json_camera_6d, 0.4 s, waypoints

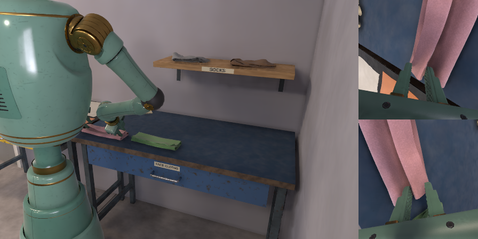R -298 63 1403, 15 48 86, 33 -85 42, 24. L -497 24 1484, 27 51 81, -33 85 -42, 24. Base. Camera 1390, 2 -93 -36
{"right": {"position": [-0.298, 0.063, 1.403], "rotation": [-0.934, -0.219, 0.284, 0.326, -0.847, 0.420], "gripper": 0.024}, "left": {"position": [-0.497, 0.024, 1.484], "rotation": [0.904, 0.149, -0.400, -0.326, 0.845, -0.424], "gripper": 0.024}, "base": [0.000, 0.000, 0.000]}

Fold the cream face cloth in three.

{"right": {"position": [-0.303, 0.048, 1.383], "rotation": [-0.933, -0.220, 0.284, 0.327, -0.846, 0.420], "gripper": 0.024}, "left": {"position": [-0.504, 0.012, 1.462], "rotation": [0.904, 0.149, -0.400, -0.326, 0.845, -0.423], "gripper": 0.024}, "base": [0.000, 0.000, 0.000]}
